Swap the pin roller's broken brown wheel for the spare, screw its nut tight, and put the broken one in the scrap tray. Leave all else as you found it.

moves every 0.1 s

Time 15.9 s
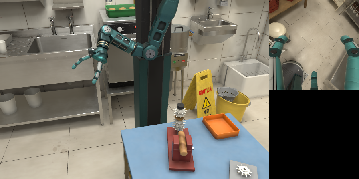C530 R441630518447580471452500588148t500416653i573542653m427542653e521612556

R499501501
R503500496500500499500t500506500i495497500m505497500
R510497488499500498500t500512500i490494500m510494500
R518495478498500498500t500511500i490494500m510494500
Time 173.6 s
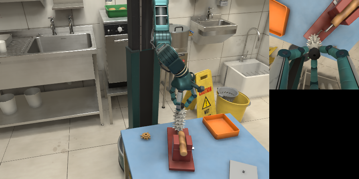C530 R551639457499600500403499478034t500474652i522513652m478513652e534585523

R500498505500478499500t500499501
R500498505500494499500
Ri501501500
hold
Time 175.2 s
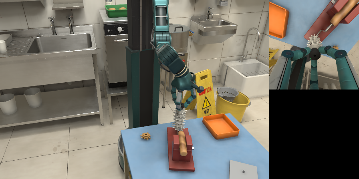C530 R551639457499600500400499503025t500480652i519511652m482510652e534589526

R498500502500554500500t500514493i482489490m517491491
R498500502499554500500t500515493i481489490m517490491
R498500502499554500500
R498500503499554500500
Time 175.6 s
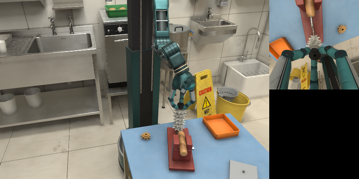C530 R551639457500600500426499568024t500481652i519511652m483510652e537599537

R498499503499544500500
R498499503499523500500
hold
hold
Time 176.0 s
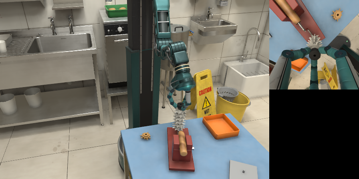C530 R551639456501600499469501595024t500481652i519511652m483510652e539601540

R498499503500499501500t500512495i485491493m514492493
R498500503500497501500t500505498i494496498m505497498
R498500503500495501500t500499500i501500500m499500500
R498500503500491500500t500499500
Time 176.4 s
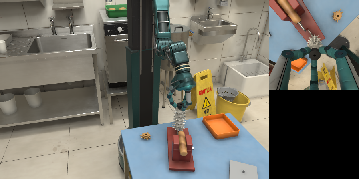C530 R551639456500600499465501594026t500479652i520512652m482511652e539601540

R498500503501474500500t500499500i501501500m499501500
R498500503501456501500t500498500i502501500m498501500
R498500502500448500500t500498499i503502500m497502500
R499500502500447499500t500498499m498501500
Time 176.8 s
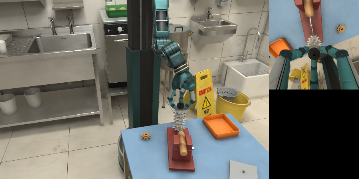C530 R551639457499600500421499561032t500476653i522513652m480512652e536598535

R499500502501447499500t500499499i500500499
R499499502501447500500t500499500i499500500
R499498503500447500500t500499500m499501500
R500498504500451499500
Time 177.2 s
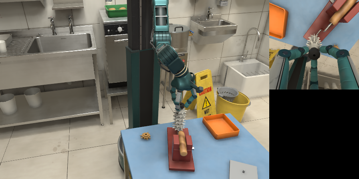C530 R551639457499600500401499485034t500475652i523513652m478512652e534586524

R501498505501470499500
R500498505500489499500i501500500m499501500
Rt500499500
hold
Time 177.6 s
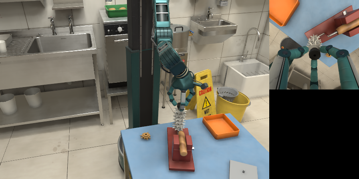C530 R551639457500600500409500458036t500474652i523513652m477513652e534581520

hold
hold
R499500504
R498500504
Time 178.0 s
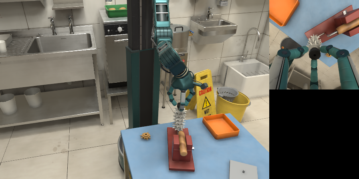C530 R551639457500600500409500459037t500473652i523513652m477513652e534581519

hold
hold
hold
Rt500504500i496498500m504498500
R500499504500501501500
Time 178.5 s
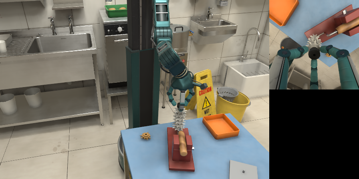C530 R550639457500600500409500459035t500474652i523513652m478513652e534581519

Rt500504500i496498500m504498500
Rt500504500i496498500m504498500
R500500505500501499500i499500500m504498500
Rt500499500i499499499m501500500
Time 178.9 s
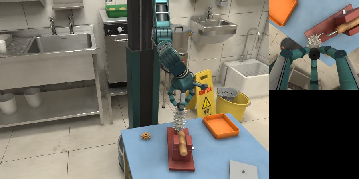C530 R551639457500600500408500460028t500478652i520511653m481511653e534581519

R499500505500503500500t500505498i491495496m507496496
R499500504500508500500t500511495i484491492m514492492
R500500503500525500500i485492493m512493494
R499499502499543500500
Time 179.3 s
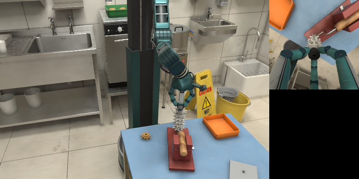C530 R551639457499600501403500477025t500479652i519511652m483510652e534584522

R499499502499552500500m513493494
R499500502499554500500t500512495i484491492m514492493
R499500502499554500500t500513494i482490490m516491491
R498500502499554499500t500514494i482489490m517490491
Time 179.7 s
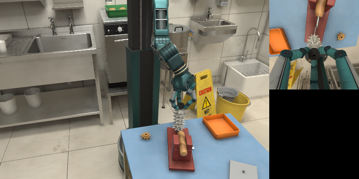C530 R551639457499600500416499554025t500479652i518511652m483510652e535597534

R498500502499554499500
R498500502499550500500
R498499501499531500500
hold
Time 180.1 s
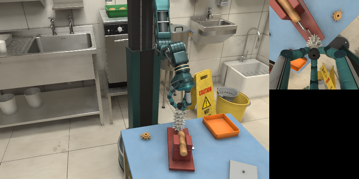C530 R551639457500600500467501595024t500479652i518510652m483510652e539601540

hold
hold
Rt500507497i491494496m509495496
R498500502500498501500t500500499i499500500m501500500
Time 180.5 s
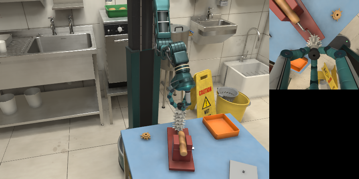C530 R551639457500600499468501595025t500479652i519511652m482510652e539601540

R497500502500495500500t500499500i501500500m499500500
R497500502501490500500t500499500i501501500m499501500
R498500502501473500500t500499500i502501500m499501500
R498500502501456500500t500498500i502501500m498501500
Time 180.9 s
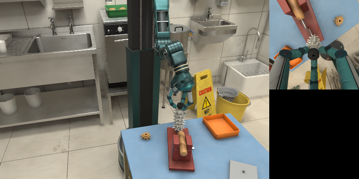C530 R551639457499600500450500586029t500476652i520512652m481511652e538600539

R499500502500448500500i502501500
R499500502500447500500
R500500502500447499500t500500499m500500499
R500499503501447499500m500500499
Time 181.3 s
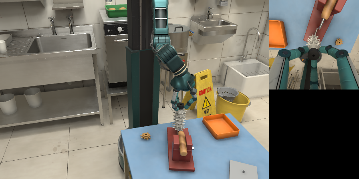C530 R550640457499600500401499515033t500474652i522513652m479512652e534593530

R500499503501447500500i501500500m499501500
R499498504500451499500t500500501m498501501
R500498504500470499500t500499501i501501500
R500498505501489499500
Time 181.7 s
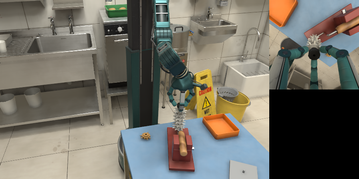C530 R551639457500600500409500459035t500474652i523513652m478513652e534581520

R500498505m499501500
R499499505500501500500
hold
R500499504
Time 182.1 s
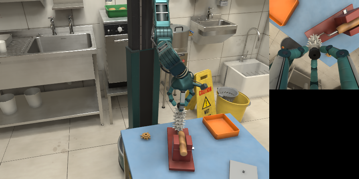C530 R551639457500600500409500459036t500473652i523513652m477513652e534581519

hold
hold
Rt500505500i496498500m504498500
hold
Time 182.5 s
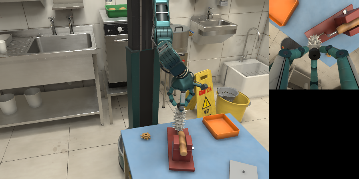C530 R551639457500600500409500459032t500476652i521512652m479512652e534580519

R499499504t500505500i496498500m504498500
R499499504500501500500t500505500i499500500m504498500
Rt500501500m504498500
R499499505499502500500t500504498i495497498m504498498
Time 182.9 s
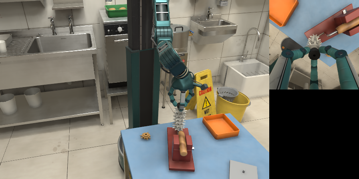C530 R551639457500600500408500460028t500478653i521512653m481511653e534580519

R499500504499503500500t500509495i487493494m511494494
R499500504500507500500t500512495i485491493m513493493
R499499503500525500500
R499500502499544500500
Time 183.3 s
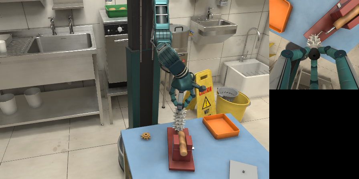C530 R551639457499600500401499486025t500479652i518511652m482510652e534584522

R499500502499552500500t500512495i486492493m513492493
R499500502499554499500t500513494i484491492m515491492
R499500501499554499500t500515493i483490491m517490491
R499500501499554500500i482489490m517490490
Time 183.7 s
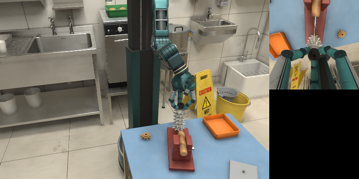C530 R551640457500600500422500562025t500479652i518511652m482510652e535597534

R498500502500553500500
R498500501499549500500
R498500501499531500500
R498499501499511500500
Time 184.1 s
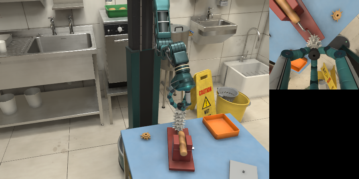C530 R551640457500600500468500595024t500479652i518510652m482510652e539601540

R498500501500502500500
hold
Rt500511495i487492493m513492493
R498499501500499500500t500504498i495497498m505497498
R498500501500497500500t500499500i501500500m499500500
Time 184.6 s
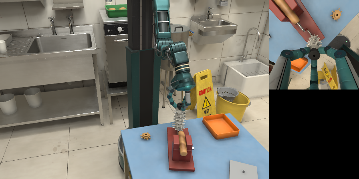C530 R551640457500600500469500595025t500479652i519511652m482510652e539601540

R498500501500495500500t500499500
R498500502500490500500t500498500i501501500m499501500
R498500502501474500500t500498500i502501500m499501500
R499500502501456500500t500497500i503502500m498501500
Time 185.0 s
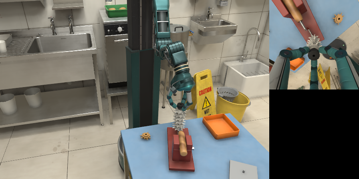C530 R551639457499600500450500587030t500476652i520512652m480512652e538600539

R499500502500448500500i502501500
R499500502500447500500
R499500502501447499500
R499499503501447499500m499501500
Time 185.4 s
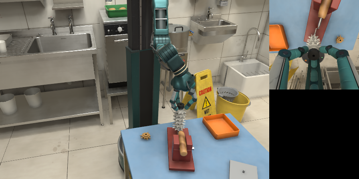C530 R550640457499600500403499525034t500474652i522513652m478513652e534593530

R500499503500447499500t500499500i501500500
R500499504500451499500
R500498505501469499500
hold
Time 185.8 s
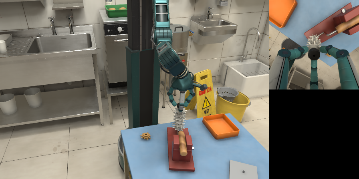C530 R551639457500600500408500460036t500473652i523513652m477513652e534581519

R500498505500499500500
hold
hold
Rt500503500i498499500m502499500
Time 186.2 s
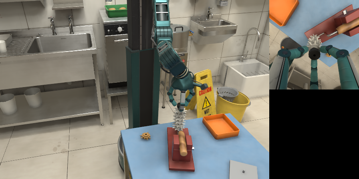C530 R551639457500600500409500459036t500473652i523513652m477513652e534580519

R499500504t500505500i496498500m504498500
Rt500505500i496498500m504498500
R499499504500501500500t500505500i496498500m504498500
Rt500501500i499500500m504498500
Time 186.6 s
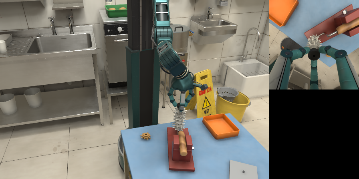C530 R551640456500600500409500459028t500478653i520511653m481511653e534580519

R500499505499502500500t500502499i498499499m501499499
R500499505499503500500t500507497i491495496m508495496
R500499504500507500500t500513494i484491492m515491492
R499500503500525500500t500516492i480489489m519489489
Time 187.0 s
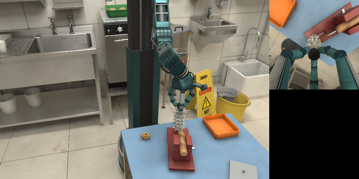C530 R551640457499600500406500465025t500479652i518511652m482510652e534582520

R499499503499544500500t500515493
R499499502499553500500t500515493i482490490
R499500502499554499500m518490490
R499500502499554499500
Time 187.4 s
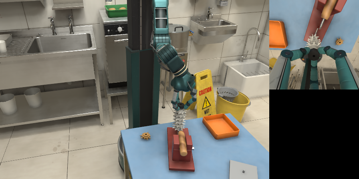C530 R551640457499600500404499526024t500479652i518510652m483510652e534594531

R499500502499553500500
R499499501499553500500
R499499501499550500500
R499499501499531500500
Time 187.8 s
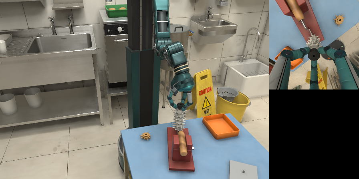C530 R551640457500600500460500591024t500479652i518510652m482510652e538601539

R499499501499511500500
hold
hold
R499499501500499500500t500511495i487492493m513492493
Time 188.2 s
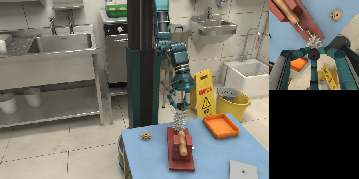C530 R551640457500600499469501595024t500479652i518510652m482510652e539601540

R499499501500497500500t500504499i495497498m505497498
R498499501500495500500t500499500i501500500m499500500
R498499501500490500500t500499500
R499500501501474500500t500498500i501501500m499501500
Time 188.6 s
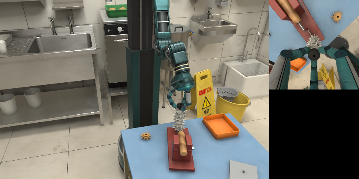C530 R551640457499600499464501593028t500478653i519511652m481511652e539601540

R499501502501456500500t500498500i501501500m499501500
R498501502501448500500t500497499i502501499m498501499
R498500502500447500500
R499499503500447499500t500499500
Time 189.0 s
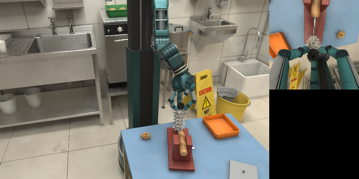C530 R550640456498600499410499544033t500474652i521512652m479512652e535595533

R500499504501447499500m499501500
R500499504501448499500i501501501m499501501
R500499504501451500500
R500499504501468499500t500499500
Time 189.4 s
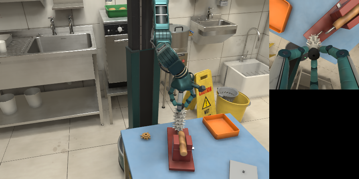C530 R550640457499600500405499469035t500474652i523513652m478513652e534583521

Rm499500500
R499498505500499500500
hold
hold
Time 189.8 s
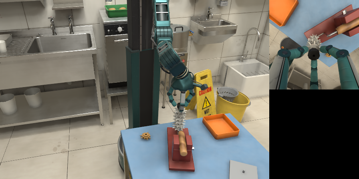C530 R551639456500600500409500459036t500473652i523513652m477513652e534580519

hold
hold
Rt500504500i496497500m504498500
R500499505
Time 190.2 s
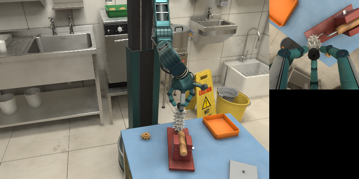C530 R551640456500600500409500459035t500474652i522513653m478513652e534580519

Rt500504500i495497500m504498500
R500499505500501500500t500504500i495497500m504498500
Rt500505500i500500499m504498500
R499499505500501500500t500502499i496498498m503498499
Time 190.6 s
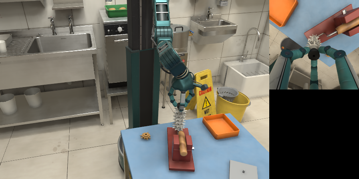C530 R551639456500600500408500460027t500478653i519511653m481511653e534580519

R499500505500503500500t500507496i488493494m510494495
R499500504500508499500t500510495i484491493m514492493
R499500503499525500500m513493493
R499500503499544500500t500510496
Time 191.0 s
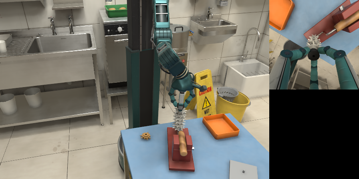C530 R551640456499600500403499477025t500478652i518510652m482510652e534584522

R500500503499552500500t500511495i486492493m513492493
R500500502499554499500t500513494i484491491m515492492
R500500502499554499500t500514494i482489490m516490491
R500500502499554500500t500515493m517490490
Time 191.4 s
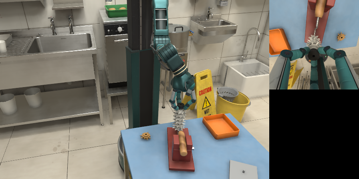C530 R551640457500600500416500554024t500479652i518510652m483510652e535596534

R500500501499554500500
R500500501499550500500i482489490
R500499501499531500500
R499499501499511500500
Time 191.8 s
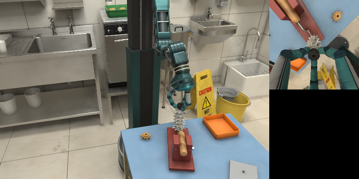C530 R551640457500600500465500594024t500479652i518510652m483510652e539601540

Rt500512495i484490492m514491493
Rt500514494i483489490m516490491
Rt500511495i486491493m513492493
R499500500500498500500t500504499i495497498m505497498
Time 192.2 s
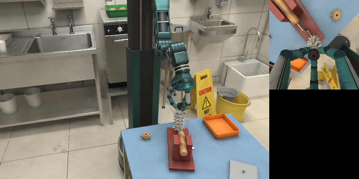C530 R551640457499600499469500595025t500479652i518510652m482510652e539601540

R499500501500497500500t500499500i501500500m499500500
R499500501500496500500t500499500
R499500501500491500500t500498500i501501500m499501500
R499500501501474500500t500498500i501501500m498501500
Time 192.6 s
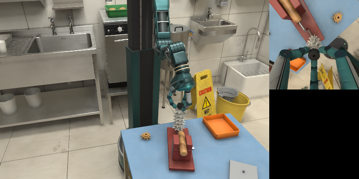C530 R551640456499600499457500590030t500476652i520512653m480511652e539601540

R499501502501456500500t500497499i502501499
R499500502500448499500t500499499
R498500502500447499500i502501500m498501500
R499499502500447500500t500499501i502501500
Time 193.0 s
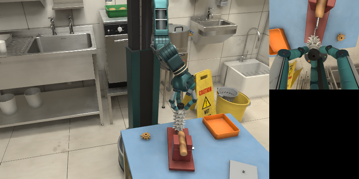C530 R551640456499600500410499544033t500475651i522512652m479512652e535595533

R499499503501447500500
R500499503501449499500m499501500
R500499503501452499500
R500498505500468499500
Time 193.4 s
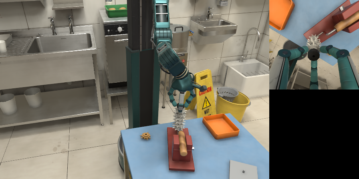C530 R551640456500600500407500463036t500473652i523513652m477513652e534582520

R500498505500488500500
R499499505500498500500
hold
Rt500502500i499500500m501499500
